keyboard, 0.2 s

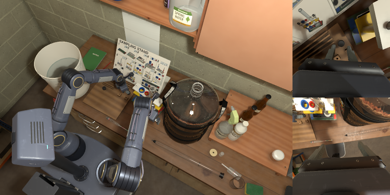R -12 1086 453, 10 98 14, 83 0 -56, 109. L -174 1372 786, 19 98 8, 36 0 -93, 38. Base. Camera 1448, -2 89 46, 100 2 0

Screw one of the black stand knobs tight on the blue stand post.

L> d3 f13 w1
